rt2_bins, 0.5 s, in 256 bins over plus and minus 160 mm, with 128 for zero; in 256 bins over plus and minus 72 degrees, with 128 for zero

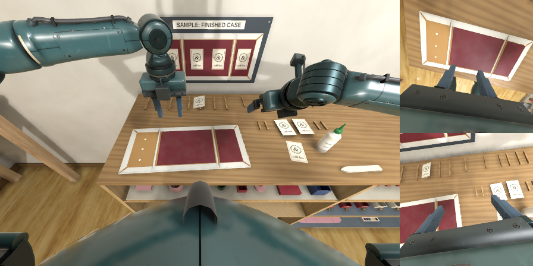R 487 -219 190, 66 -3 -75, 7 -99 9, 110. L 462 93 187, 1 0 -100, 5 -100 0, 50. Base. Head 0 48. Camera 108 1 486, 67 0 -74, 0 -100 0

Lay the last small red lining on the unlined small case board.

0 128 128 128 128 128 128 1 128 128 128 128 128 128 140 128 98 128 128 128
